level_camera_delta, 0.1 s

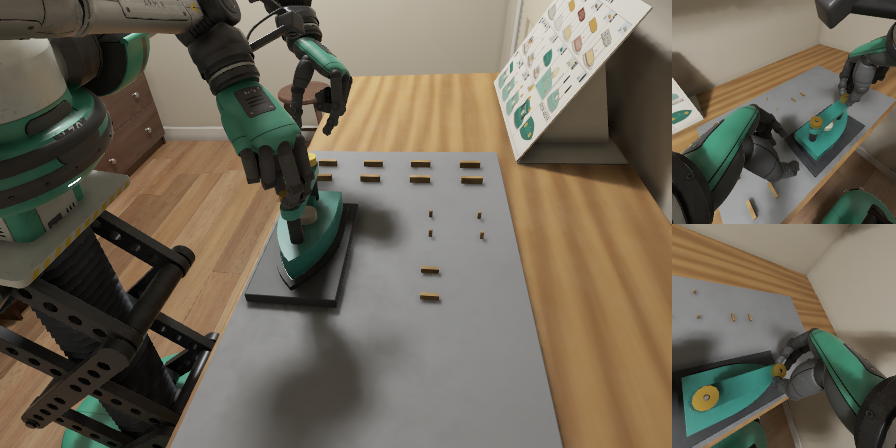R -88 298 472, 0 100 0, 57 0 -82, 16, tips 15 30 124, 24 62 125, 6 60 125, -10 43 56, -22 42 51. L -60 293 658, -26 85 -45, -86 0 51, 27, tips 15 -15 125, 16 -72 125, 7 -44 74, -10 -40 66, -21 -39 60. Base. Camera 442, -5 60 80, 100 9 0

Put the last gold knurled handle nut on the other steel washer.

R500499501500553501485t502515496i499493498m499493497r500500500l501499501 L499498481487488506501t500499500i500496500m500500501r500500501l500500500 B500500500
